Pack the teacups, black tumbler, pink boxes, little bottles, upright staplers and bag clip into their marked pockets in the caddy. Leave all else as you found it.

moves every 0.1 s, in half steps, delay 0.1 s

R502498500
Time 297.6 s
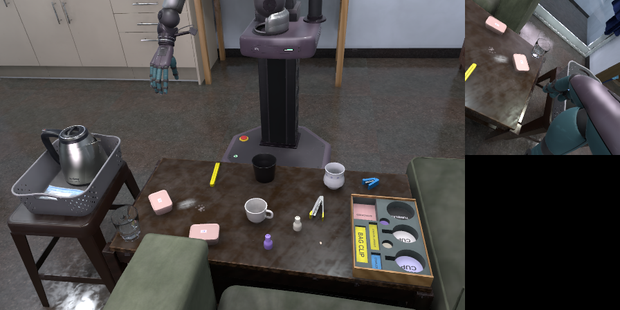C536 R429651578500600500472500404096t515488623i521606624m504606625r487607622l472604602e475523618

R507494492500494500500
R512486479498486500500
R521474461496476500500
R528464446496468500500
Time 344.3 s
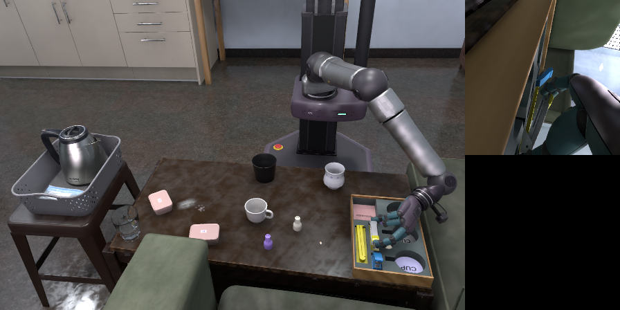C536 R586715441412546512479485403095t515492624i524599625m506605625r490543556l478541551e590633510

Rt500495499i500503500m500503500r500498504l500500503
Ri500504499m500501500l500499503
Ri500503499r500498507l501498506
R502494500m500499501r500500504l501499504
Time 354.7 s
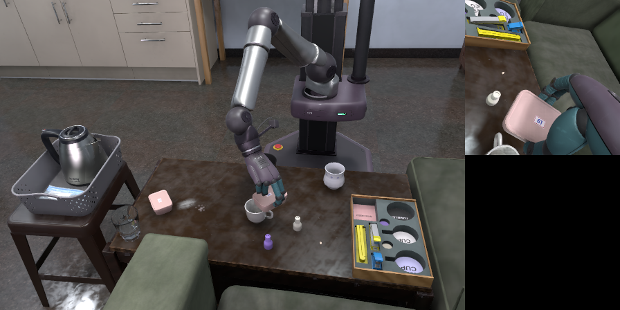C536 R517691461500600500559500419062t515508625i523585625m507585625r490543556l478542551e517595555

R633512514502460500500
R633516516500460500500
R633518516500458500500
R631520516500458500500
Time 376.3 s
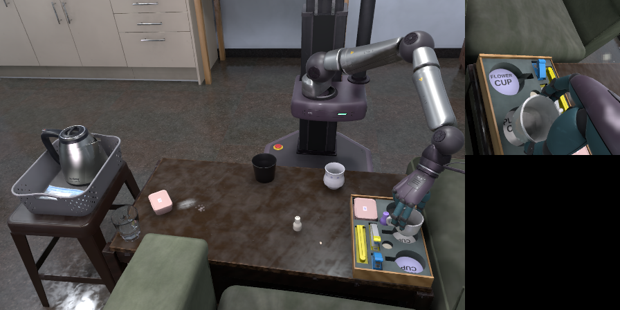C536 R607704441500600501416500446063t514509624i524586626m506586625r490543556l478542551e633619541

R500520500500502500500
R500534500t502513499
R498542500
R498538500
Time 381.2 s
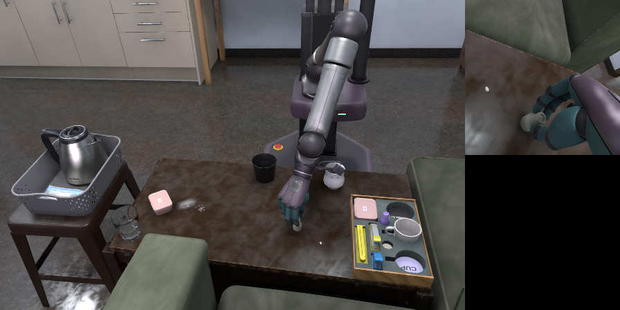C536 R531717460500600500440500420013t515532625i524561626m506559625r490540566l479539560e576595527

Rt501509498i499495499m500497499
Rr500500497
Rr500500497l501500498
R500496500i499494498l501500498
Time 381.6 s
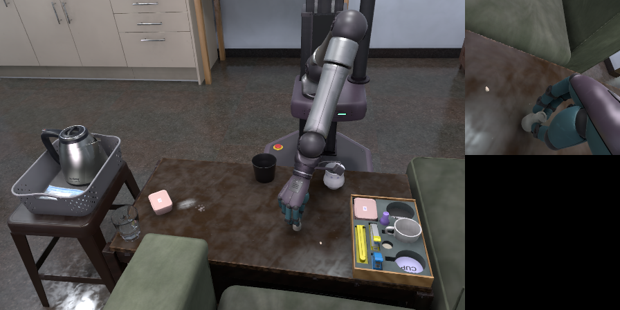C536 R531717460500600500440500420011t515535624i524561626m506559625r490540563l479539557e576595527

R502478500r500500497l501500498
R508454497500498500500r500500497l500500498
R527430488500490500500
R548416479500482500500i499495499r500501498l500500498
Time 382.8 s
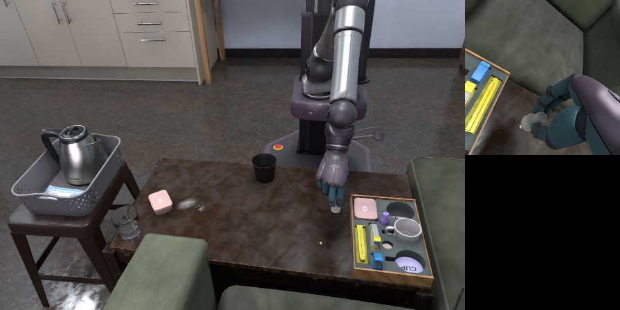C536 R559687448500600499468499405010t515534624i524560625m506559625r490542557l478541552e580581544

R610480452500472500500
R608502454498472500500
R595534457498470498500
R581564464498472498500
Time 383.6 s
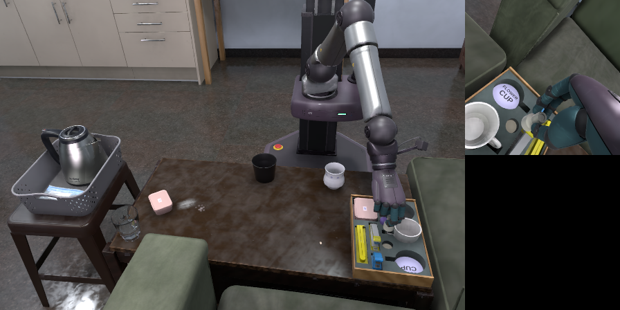C536 R590699433501600499504499400010t515535624i524560625m506559625r490543556l478541551e579593529

R502540500498496500500t502508498i499495499m500498499
hold
hold
Rt501507498
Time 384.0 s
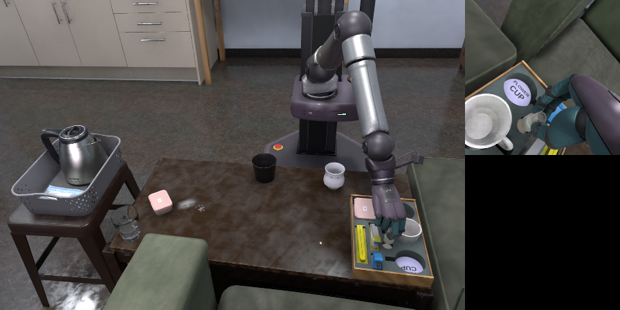C536 R591706433501600499507499400010t515535624i524561626m506559625r490543556l478541551e578596527

hold
R498500502
R498510502500500496500
R496522502501500492500
R496528502501500492500
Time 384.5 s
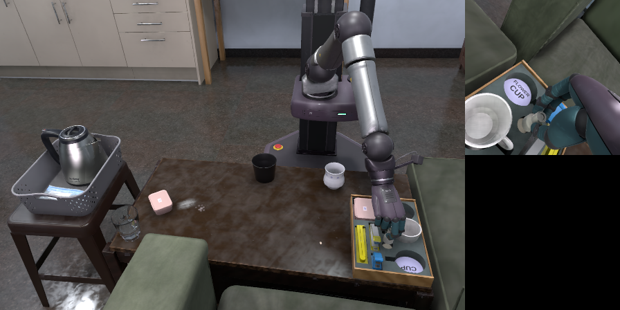C536 R591706433502600499507499400010t515535624i524561626m506559625r490543556l478541551e578596527

R498528500t501506498i499496498
R500518500t500502500i500499500m500499500
R500510502t500499500i500501500m500501500
R498502502t500497500i500503500m500504500
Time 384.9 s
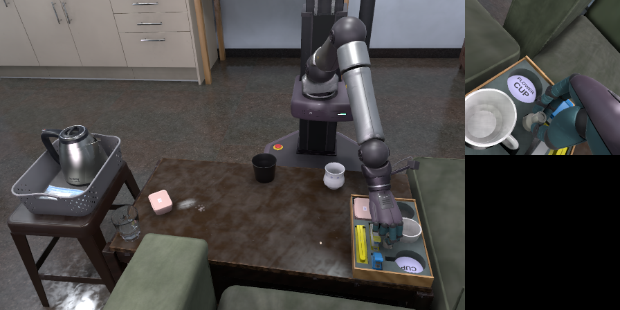C536 R591711433505600499507499400011t515534625i524561626m506559625r490543556l478541551e574599524

Rt500495500i500505500m500506500
Rt500492499i500508499m500509500r500500503l500499502
Rt500494500i500505500m500505501r500499504l501498505
Rt500497500i500502500r500498507l500499504
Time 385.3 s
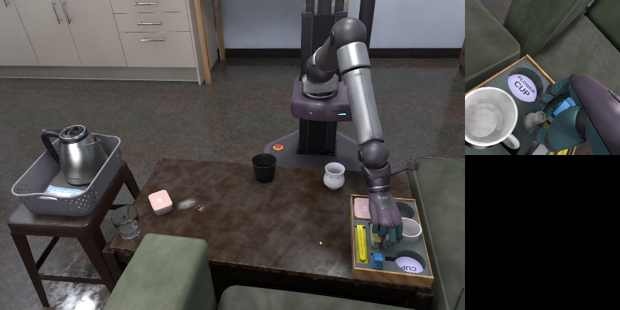C536 R590712433505600499507499400025t515528624i524567625m506567625r490543557l478541552e574599524

R500494500
R498476502i500499500r500500503l500500502
R494454504t500495500i500504500m500505500r500500502
R473442510500504500500t500483500i500516500m500517500r500500502
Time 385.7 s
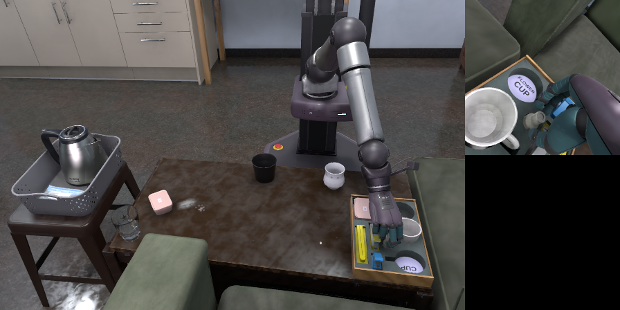C536 R590710433505600499506499400027t515526625i524568626m506568626r490541563l478540556e574597525

R448444520502510500500t500473500i500527500m500525500l500500502
R418454530502516500500m500521500
R397462539500522500500r500499501
R382472543500524500500l501500501
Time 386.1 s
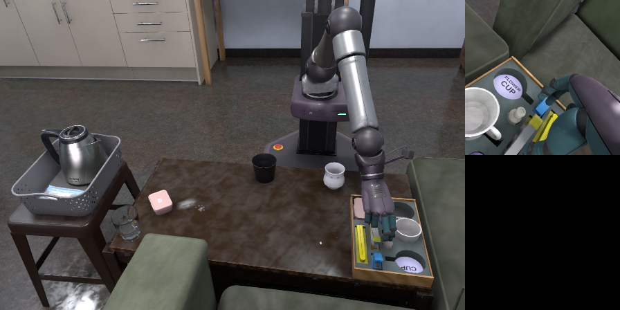C536 R583702436505600499502499400074t515503625i524592626m507591626r490541565l478540558e571592530

R378478545500526500500
R376484545502526502500
R376488545502526502500l500499501
R376492547502524502500
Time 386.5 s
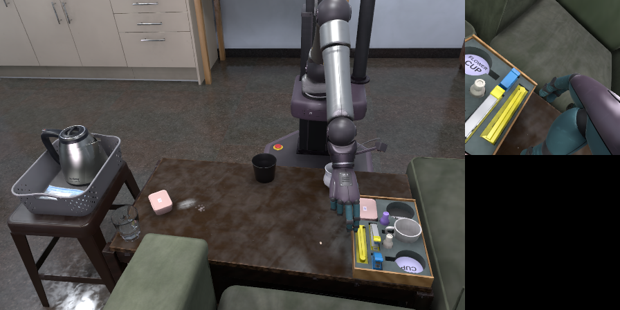C536 R559697444505600499484499401082t515498625i524595626m507595626r490540566l479540559e564585538

R376494547502524500500
R376496545502524500500
R376496545500524502500
R376496545500526502500
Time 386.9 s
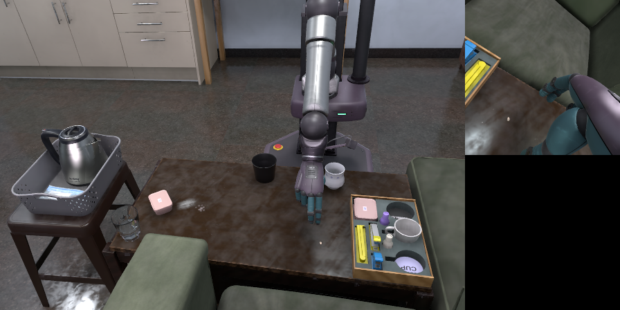C536 R540697451504600499471500404082t515498625i524595626m507595626r490540566l478539560e558584541

R376498545500526502500
R376502545502526500500
R376502545502524500500
R376502547502524502500
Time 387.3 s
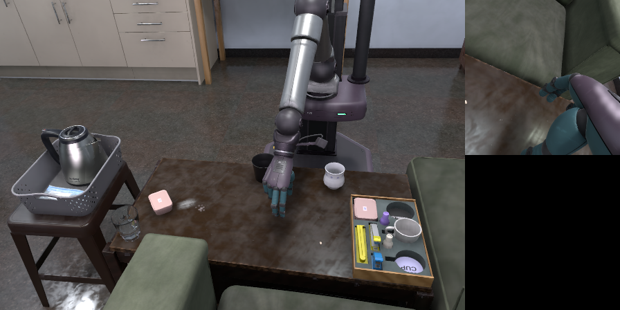C536 R516697460503600499455500411082t515498625i524595626m507595626r490540566l478539560e548584545

R376502547500526502500
R376504545500526502500
R376506545500526502500
R378506545502524502500
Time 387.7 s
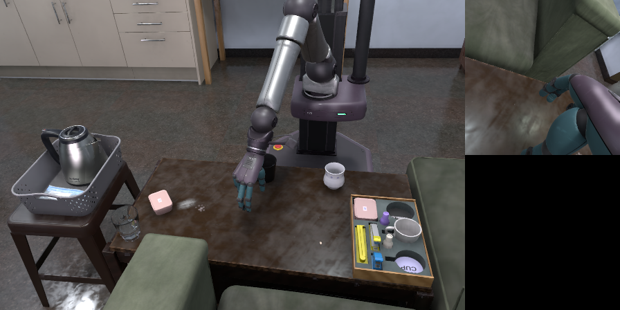C536 R496697467503600499443500418082t515498625i524595626m507595626r490540566l478539560e543585546

R378506545502524502500
R378506545500524502500
R378510547500526500500
R378508545500526500500
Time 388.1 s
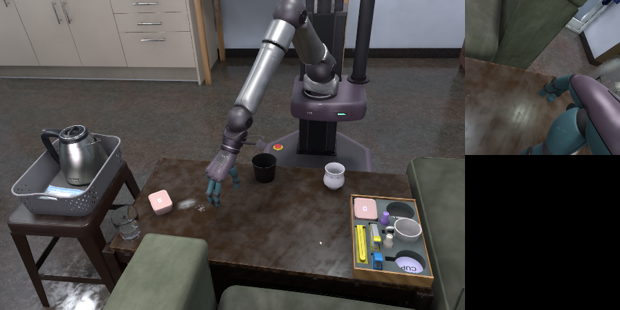C536 R475699475502600499432501427082t515498625i524595626m507595626r490540566l478539560e535588547

R378510545500526502500
R378512545502526502500
R378512545502526502500
R378514545500524502500
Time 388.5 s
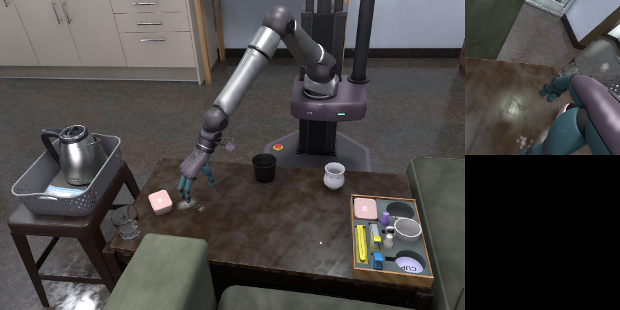C536 R450701483501600500420501440082t515498625i524595626m507595626r490540566l478539560e524596546

R378516545500524502500
R380520545500524502500
R387522542500522502500
R409524535500516502500
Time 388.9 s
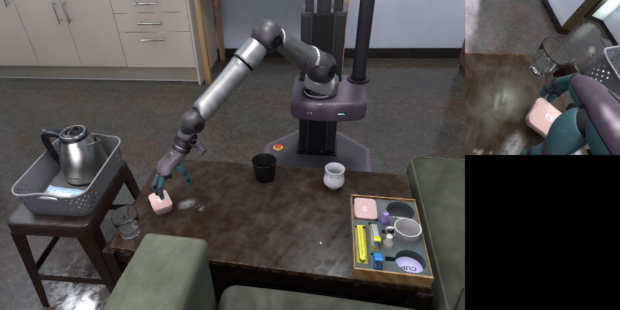C536 R431704490501600500413501451082t515498625i524595626m507595626r490540566l478539560e517604545

R434522525500510502500
R465514513
R485506507
hold
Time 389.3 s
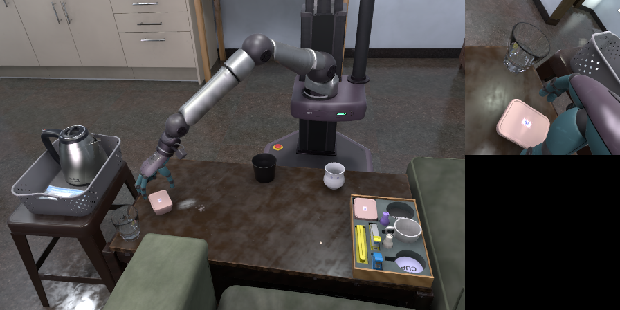C536 R418708495500600500409500458082t515498625i524595626m507595626r490540566l478539560e510612545

hold
hold
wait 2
R504498500
hold
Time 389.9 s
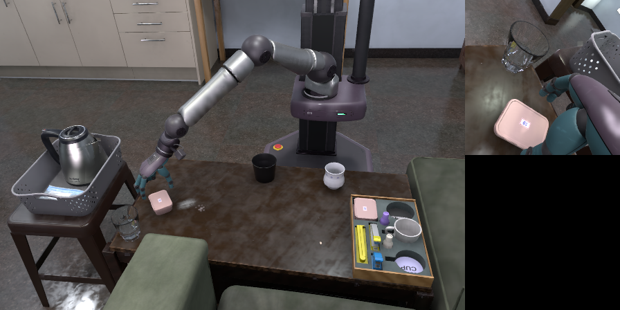C536 R418708495500600500409500458082t515498625i524595626m507595626r490540566l478539560e510613545

hold
hold
R502522500
R502546500t500505500i500496500m500495500
R502562500t500511500i500489500m500489500
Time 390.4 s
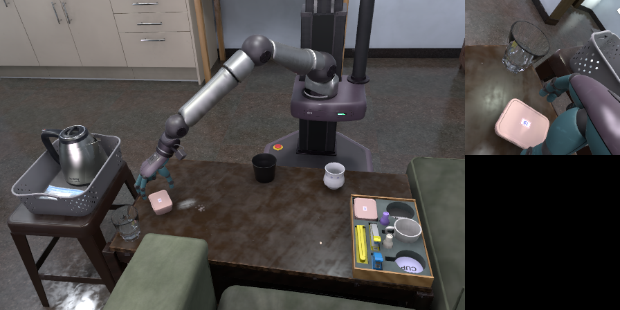C536 R418710495500600500409500458082t515498625i524595626m507595626r490540566l478539560e509615544

R500554502t500511500
R500534502t500503500i500497500m500495500
Rt500503500i500497500
Rt500506500i499498500m500497499l501500499
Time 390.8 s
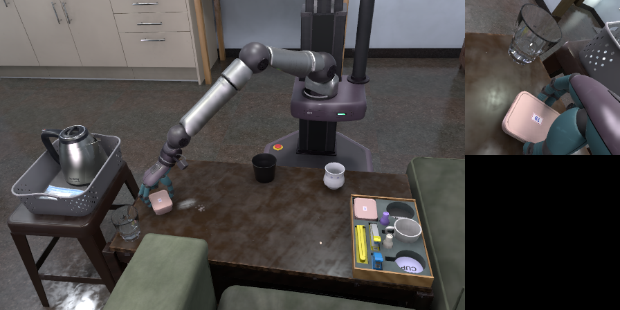C536 R418718495500600500409500458064t515507625i524586626m507585626r490540566l478539560e507618544

Rt501513500i499494500m500493499r500500497l501500497
Rt501518499i499493500m500490499
Rr500500497
Rt501518498i500492499m499490498r500500497l501501497
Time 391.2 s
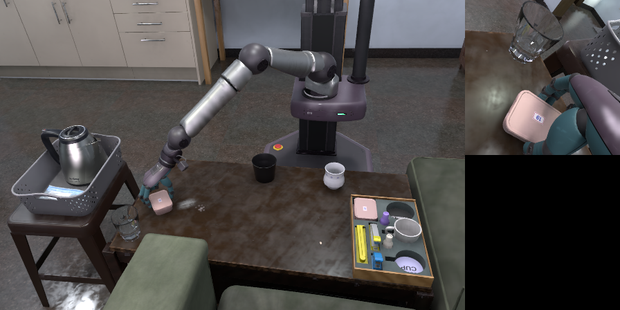C536 R418719495500600500409500458063t515508625i524585626m507585625r490540564l479539558e507619544

R502496500
R506482500r500500497
R514466499500502500500t500517499i499493500m500491499r500500497l500500498
R541454493500504500500t500514499i499494500m500493499l500500498
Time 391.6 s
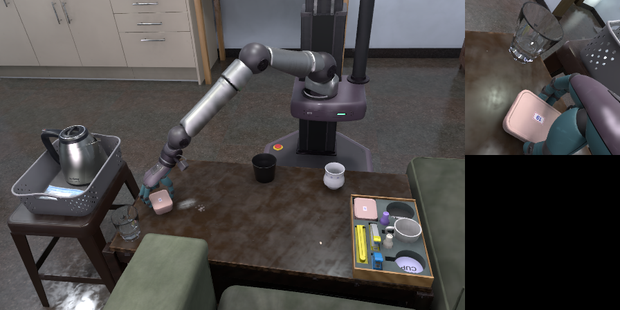C536 R418718495500600500409500458062t515508624i524585625m506584625r490540560l479540555e507618544

R573456487500508500500t500513499i500495500r500501497l500500498
R603462484500510500500t500512500i500495500m500494499l500501498
R622470481500514500500t500511500i500496500
R630476482500514500500r500501499
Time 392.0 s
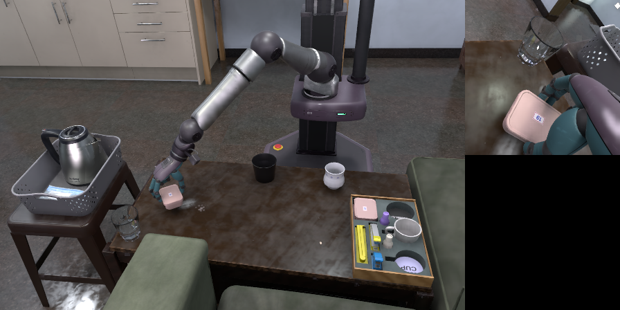C536 R431711493500600500407500462063t515507624i524585625m506585625r490540557l479540552e517609540

R634478480502516498500t500512499i500495500l500501499
R634480480502516498500t500515499i500494500m500493499r499502499
R634482480502516498500m500492499
R634484480500514500500
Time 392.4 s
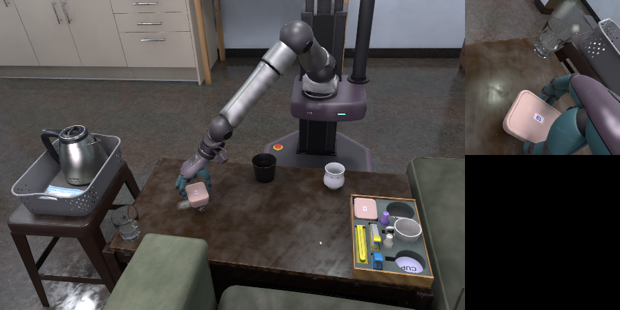C536 R455707489500600500404500471063t515508624i524585625m506585625r490542556l478541551e539600531

R634486480500514500500t500513500i499495500m500493499
R634488478500514500500
R634490478502516498500
R634490480502516498500
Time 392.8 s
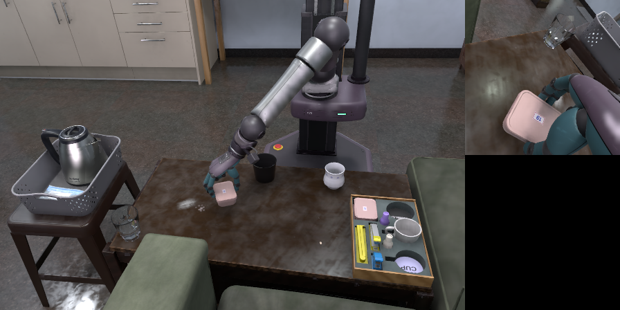C536 R478705485500600499402500480063t515507625i524585625m506585625r490542556l478541551e563598525

R634492480502516500500t500516499i500493500m500491499r500501500
R634492480500514500500t500518499
R634492478500514500500i500492500m500490499
R634492480500514498500
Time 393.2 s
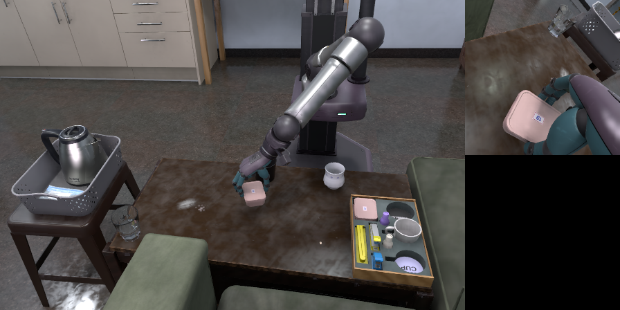C536 R502704481500600500401500490062t514508625i524585625m507585625r490543556l478541551e588601525

R634494480500514498500
R632496480500516498500
R632496480502516500500e600534535
R632496480502516500500e592534537
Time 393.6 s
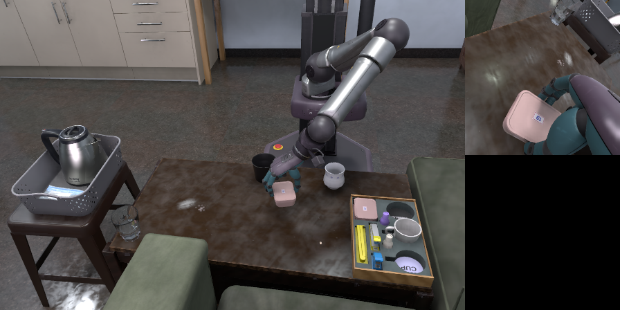C536 R528703477500600500400500500062t514508625i524585626m507585626r490543556l478541551e612606532

R634496480500514500500e579532538
R632498480500514498500t502518498m499490498e569530537
R632500480500514498500e560530534
R632502480500514498500
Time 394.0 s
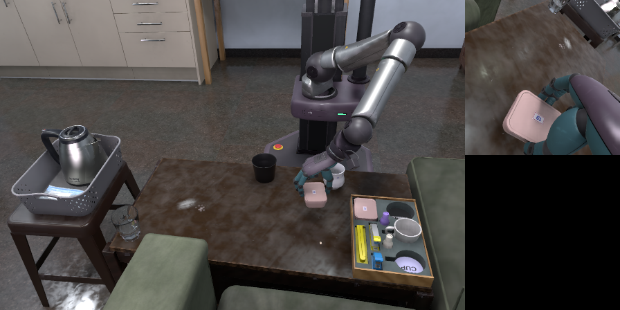C536 R552702473500600500400500509062t515508624i524585626m506585625r490543556l478541551e626612539

R632504480500516498500t501516499i499493500m500491499
R630506480500514498500t501515499i499494500m500492499
R624510481500514498500t500513500
R601516485i500494500m500493499
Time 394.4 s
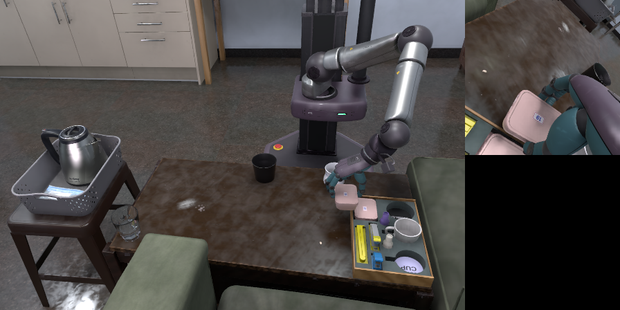C536 R575703470501600500402501518063t515508624i524585626m506585626r490543556l478541551e633617543

R573518489500506500500t500512500i500495500
R540514495t500515499i500494500m500492499
Rt501518499i500493500m499491499
R504500500500500498500t501519498i500492499m499490498
